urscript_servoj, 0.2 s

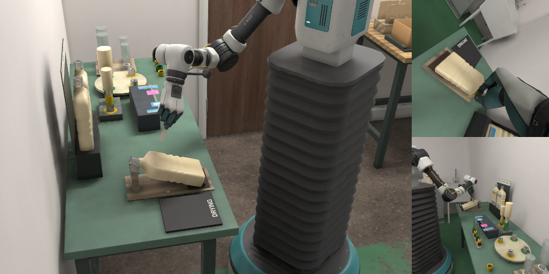R joints 16 29 97 -140 80 122, 493 -256 188, 21 -34 -92, 59 79 -16, 0, tips 15 40 124, 17 51 125, 6 44 67, -10 41 61, -22 40 55. Torso joints 428. Base. Camera 1414 731 987, -63 -56 -53, -67 74 1
servoj([0.2814, 0.5068, 1.6966, -2.4411, 1.3901, 2.1337])
rq_move(255)
set_thumb([0.015, 0.040, 0.124])
set_index([0.017, 0.051, 0.125])
set_middle([0.006, 0.044, 0.067])
set_ring([-0.010, 0.041, 0.061])
set_little([-0.022, 0.040, 0.055])
set_torso([0.428])
set_base([0.000, 0.000, 0.0000])

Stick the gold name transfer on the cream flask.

servoj([0.2814, 0.4452, 1.6867, -2.4958, 1.3134, 2.2507])
set_thumb([0.016, 0.045, 0.122])
set_index([0.017, 0.045, 0.124])
set_ring([-0.010, 0.041, 0.060])
set_little([-0.021, 0.040, 0.055])
set_base([0.000, 0.000, 0.0001])
